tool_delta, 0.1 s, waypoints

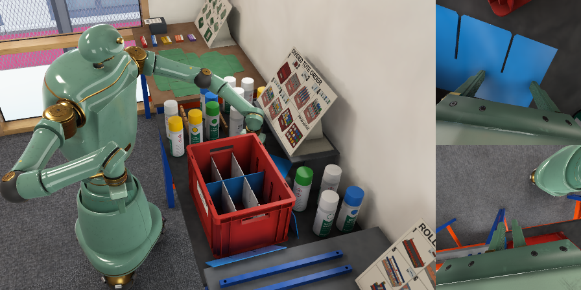R -296 965 849, 0 100 0, -30 0 95, 16. L 163 1248 1425, -4 100 -8, -92 0 39, 96. Base. Camera 1264, 0 64 77, 100 -1 0

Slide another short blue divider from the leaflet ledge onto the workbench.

R499500500500499501500 L502503506501502487501 B500500500
